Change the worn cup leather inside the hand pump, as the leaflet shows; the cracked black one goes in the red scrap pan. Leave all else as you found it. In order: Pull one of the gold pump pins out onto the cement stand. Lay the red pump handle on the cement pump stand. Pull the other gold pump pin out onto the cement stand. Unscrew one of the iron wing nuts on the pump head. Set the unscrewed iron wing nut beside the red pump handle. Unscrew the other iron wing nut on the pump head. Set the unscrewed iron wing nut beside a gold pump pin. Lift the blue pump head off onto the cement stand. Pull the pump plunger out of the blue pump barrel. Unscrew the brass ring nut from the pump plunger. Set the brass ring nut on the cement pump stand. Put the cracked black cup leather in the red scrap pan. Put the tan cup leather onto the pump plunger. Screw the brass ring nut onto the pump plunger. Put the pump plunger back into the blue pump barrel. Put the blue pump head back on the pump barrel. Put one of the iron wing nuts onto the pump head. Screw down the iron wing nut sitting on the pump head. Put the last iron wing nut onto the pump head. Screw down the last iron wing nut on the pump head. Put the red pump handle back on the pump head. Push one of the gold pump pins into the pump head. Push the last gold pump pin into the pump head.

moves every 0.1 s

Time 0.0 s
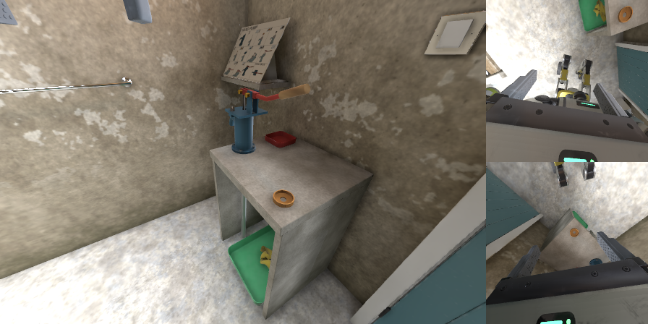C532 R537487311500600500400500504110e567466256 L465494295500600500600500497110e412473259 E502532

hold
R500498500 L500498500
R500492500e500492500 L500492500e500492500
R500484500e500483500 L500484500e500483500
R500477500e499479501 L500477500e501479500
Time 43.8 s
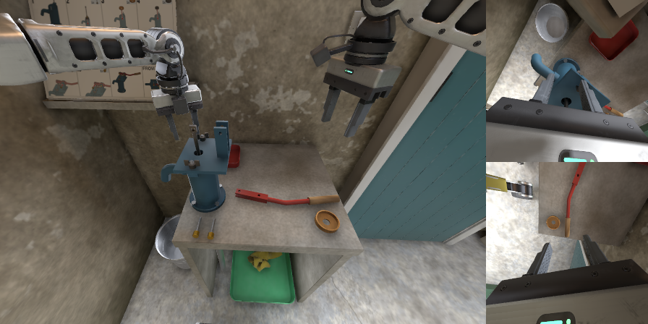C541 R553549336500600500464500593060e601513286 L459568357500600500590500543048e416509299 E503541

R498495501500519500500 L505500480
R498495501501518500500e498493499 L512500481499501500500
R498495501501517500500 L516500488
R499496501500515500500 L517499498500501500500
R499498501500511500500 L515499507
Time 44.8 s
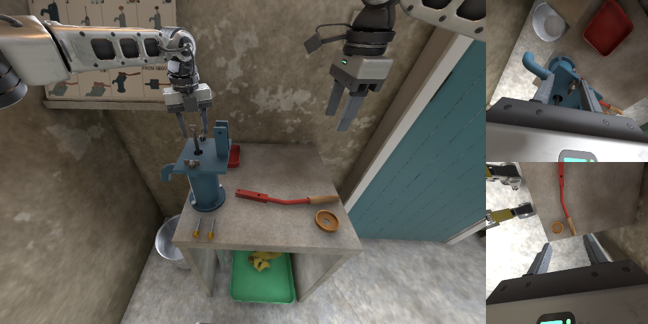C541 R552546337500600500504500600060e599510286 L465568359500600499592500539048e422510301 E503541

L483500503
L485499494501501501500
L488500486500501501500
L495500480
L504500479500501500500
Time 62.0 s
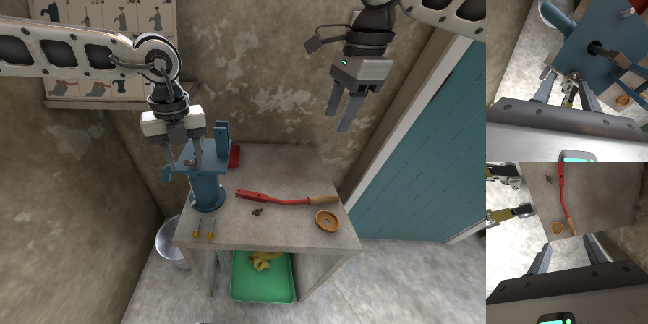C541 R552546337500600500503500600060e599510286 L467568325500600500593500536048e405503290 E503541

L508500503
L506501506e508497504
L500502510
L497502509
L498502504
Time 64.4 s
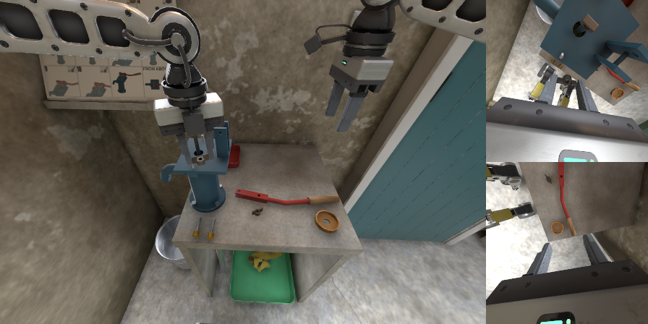C541 R552546337500600500503500600060e599510286 L479561321499600500593500536037e413498292 E503541

R489500501 L536509469e524493508
R478500502 L532517472e524497509
R465500503 L520531482
R455500504 L509543492
R449500505 L502549498
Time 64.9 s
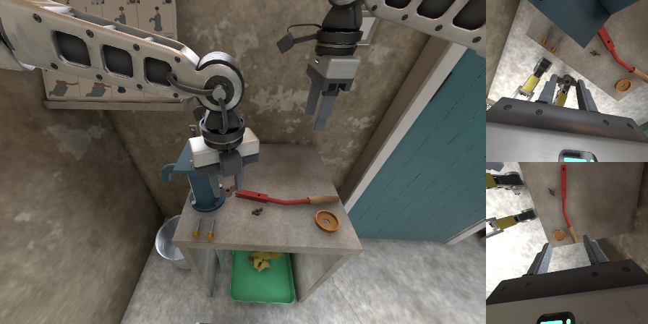C541 R537546338500600500503500600060e589509292 L492574309499600500593501536037e424499298 E503541

R449500505 L500550500e507521512
R449500505 L500549500e509521511
R449501505 L500549500e510523511
R449501505 L500549501e510524510
R449500505 L499548500
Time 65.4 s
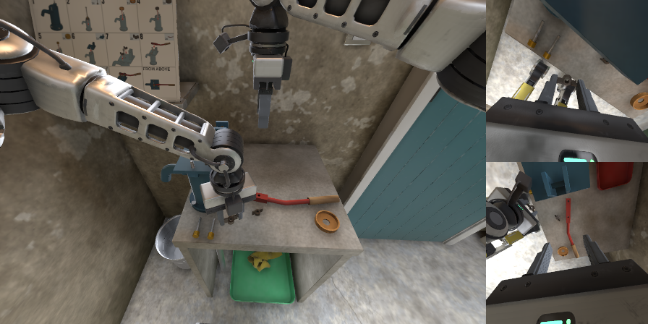C541 R508546341501600500503500600060e565507299 L493602309500600500593500536037e430512304 E503541

R451500505 L499542500
R456500504e453498497 L500534500
R467500503500501501500e463499496 L500525500
R479499502e477500496 L500516500
R491500501 L500508500
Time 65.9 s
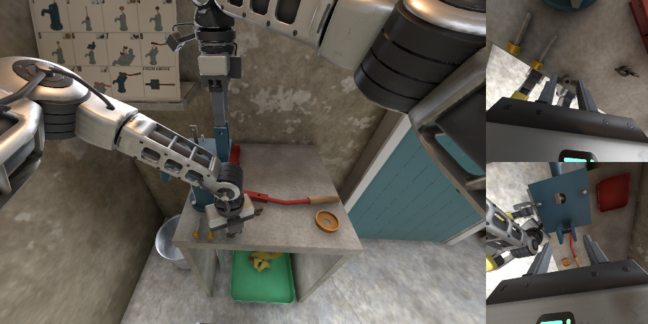C541 R488546342500600499504501600060e542507298 L492619309500600500593500536037e434523307 E503541

hold
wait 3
L501501500500500500511
hold
hold
hold
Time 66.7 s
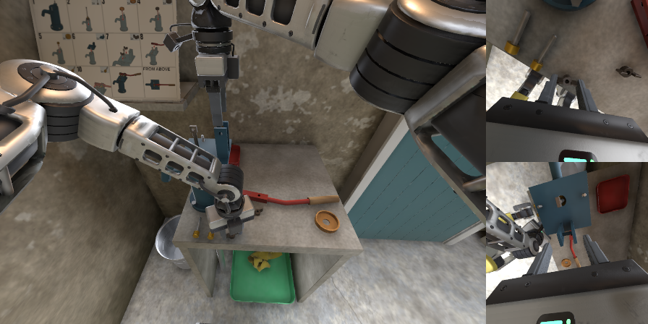C541 R487546343500600500504500600060e541507298 L492620309499600500593501536037e434523307 E503541

hold
hold
hold
hold
R499513500 L499492501
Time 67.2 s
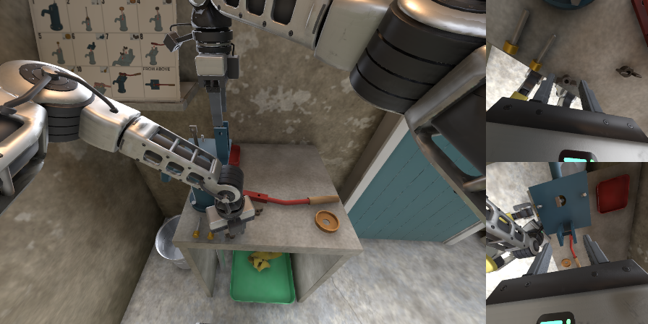C541 R487547343500600500504500600060e541507298 L493620308500600500593500536048e434523307 E503541

R499526501 L498483500
R499533501 L492470497500496500500
R499533500 L484460493500491500500
R499528499 L478456490500486500500
R500521500 L474457489500484500500e467470481
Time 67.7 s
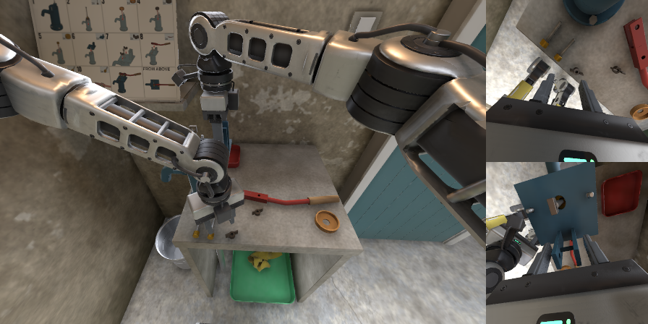C541 R487563343500600500504500600060e545516301 L485601305500600500586500550048e424512303 E503541

R501511500 L473457489500484500500e466471477
R500503500501500500460 L473459489499484500500e467475474
R500500500501500500460 L478468491499487500500e473484478
R500500500500499500460 L485478494499491501500
R500500500500499500490 L492488497
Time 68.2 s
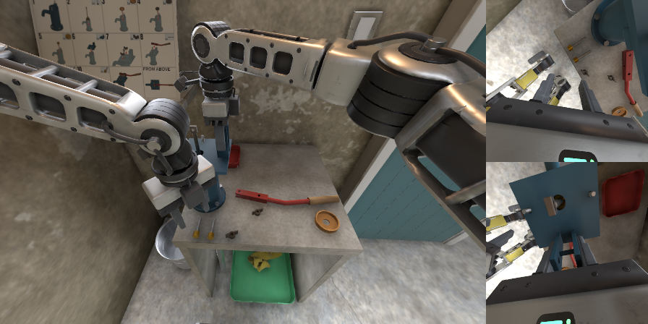C541 R487565343500600500504500600038e546517301 L474584301500600500573500569048e408501291 E503541

R500500500500500500490 L498496499500499500500
R500500500500500500490
L500501500
hold
hold
hold
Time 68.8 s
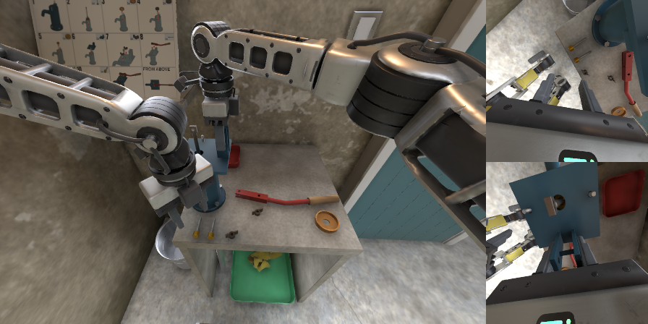C541 R487565343500600500504500600038e546517301 L473583300500600500572500569048e407500290 E503541

R500488500 L497493501500496500500
R500476500 L492485501500492500500
R500467500 L488478501500489500500
R500465499e495480494 L486473500500486500500
R500462500 L485470501500484500500
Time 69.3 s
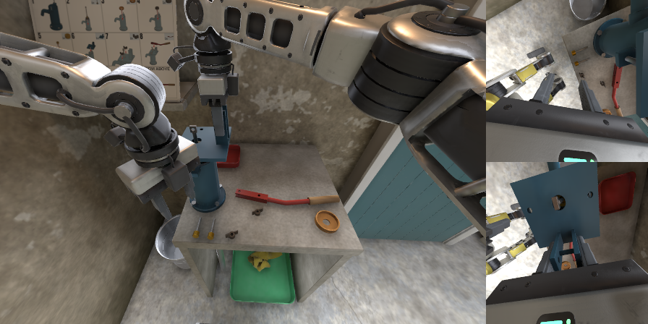C541 R487552343501600500504500600038e543511299 L467572301501600500557500582048e401497284 E503541

R499463500 L484469501500484500500
R499466500 L483469502500484501500e487490479
R502469501 L484470502500484501500
R515475504 L485471501500484500500
R530484508 L485473501500485500500
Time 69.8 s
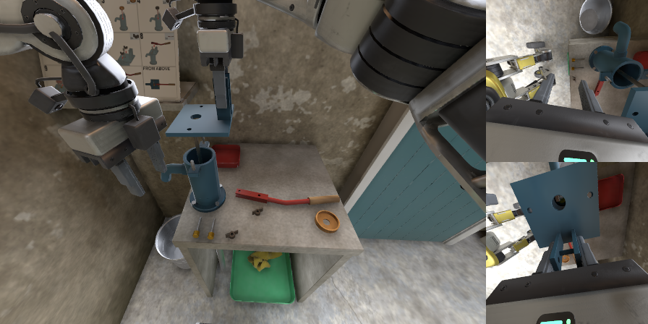C541 R491537344501600500503500600038e539504296 L459555302501600500529500596048e394494272 E503541

R544494512 L489480501500489501500
R550501514 L494487501500489501500
R552504514e543502503 L497494500500474500500e501493494
R551504513e540502500 L499498500500456500500e503489493
R550505513e537505499 L500500499500449500500e502496498
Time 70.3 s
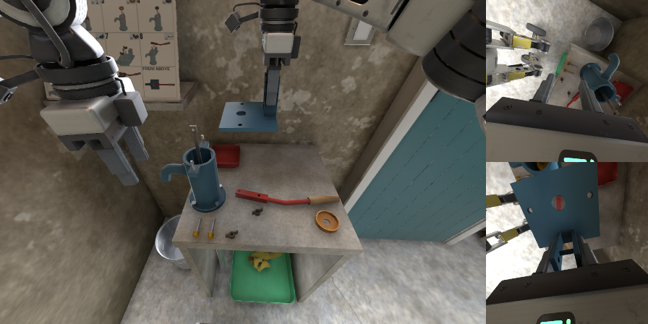C541 R516539351501600500504500600038e561505298 L456550302501600500486500599048e392491268 E503541

R550509513e534508498 L500500500500447500500
R547516513e532511498 L500500500500446500500e500501501
R543523511e529514498 L500499499500446501500
R537531510e527517498 L499500499500447500500e501501500
R532538508e524520498 L500500500501447500500
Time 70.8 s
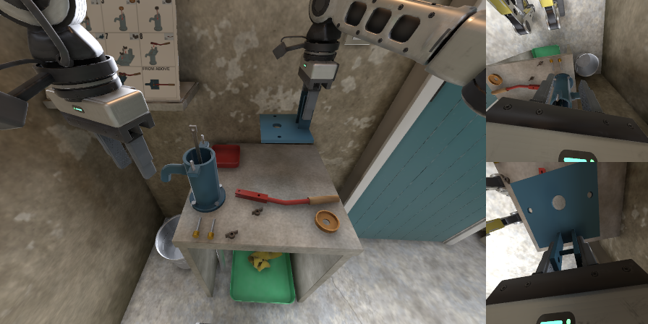C541 R543554358501600500504500600038e578512297 L456550302501600500405501531048e392491267 E503541

R529540507e521521498 L500501500500446500500e500501501
R528540507e517521498 L500500499500446500500
R529541508e515521497 L499500499500447500500e500502501
R528541507e512520498 L500499501500450500500
R529541507e510520498 L503498508500464500500e505498505
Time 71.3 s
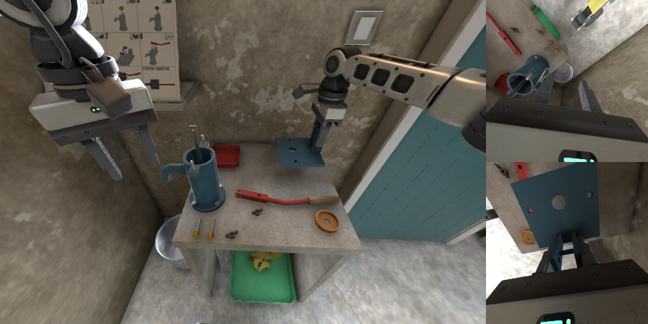C541 R559579363501600500504500600038e587524296 L456550303500600500421500439048e393490267 E503541

R528540507e507521498 L506496515500480500500
R528540507e504521499 L508495522500485500500
R526539507e500520500 L510493527500484500500
R520535505e497518501 L511493528500483500500
R512529503e496515501 L511493529501482500500
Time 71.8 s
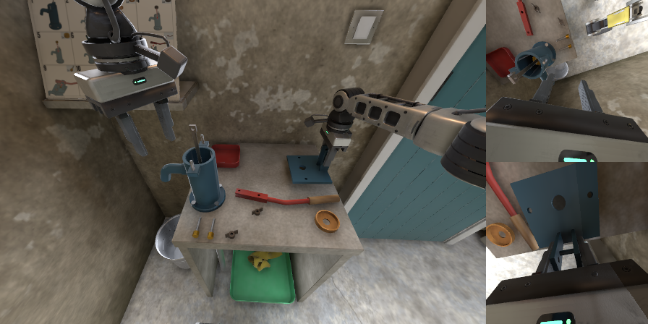C541 R573602366501600500504500600038e587536296 L461547317500600500445500416048e401486274 E503541

R505521501e496512501 L511493529501482500500
R501516500e496510502 L510494529500483500480
R499514500e496508501 L510498529500483500500
R499513500e496508501 L509502529501482500500
R499506500e498504500 L509504528501482500500
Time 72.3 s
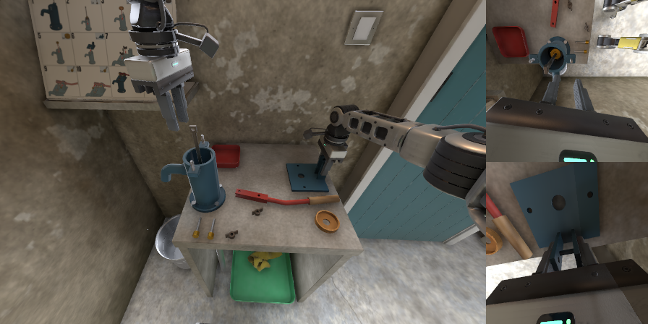C541 R574612367499600500503500600038e585542297 L467546334500600500477500403028e414484282 E503541

Re499501500 L508507527500483500500e519508518
L506507524500486500500e513512517
L505505518501489500500e509510512
R500499499 L503502509501494500500
hold
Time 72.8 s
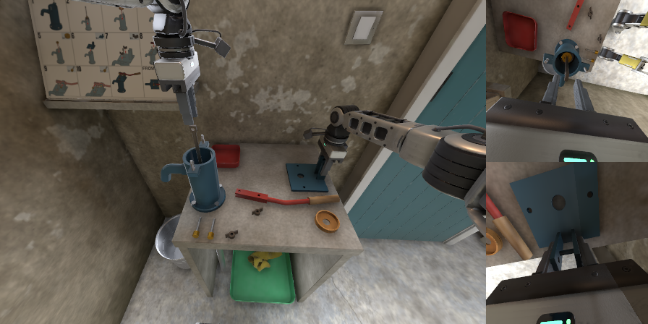C541 R574612367499600500504500600038e585542297 L470548343500600500497500400028e421488290 E503541

hold
hold
hold
R500502500500500499522 L500500500
hold
hold
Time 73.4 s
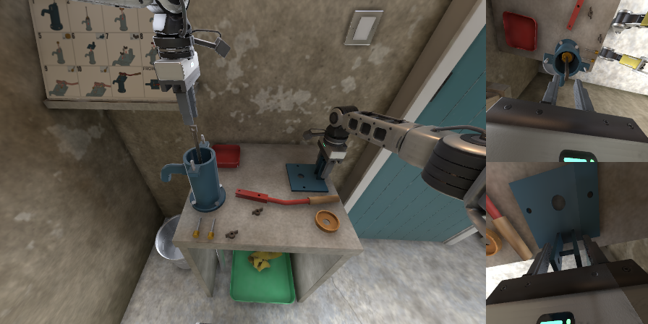C541 R574613367500600500504500600060e584543297 L470548343500600500497500400028e421488290 E503541

hold
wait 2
R500489500 L500507500
R500477500 L500513500
R500468500 L499515500
R500465500 L499514500
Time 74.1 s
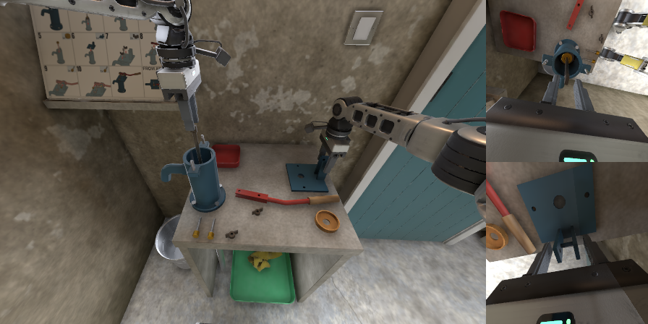C541 R574604367500600500504500600060e587538296 L470553343500600500497500400028e421490291 E503541

R500469500e505483498 L500508500
R500478500e502485499 L500502500
R501488500 L500500500
hold
hold
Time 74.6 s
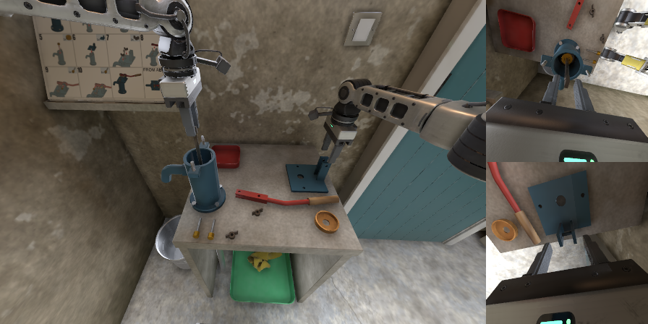C541 R574595367500600500504500600060e588533296 L469556343500600500497500400028e420491291 E503541

L500500500500500500472
hold
hold
hold
hold
hold
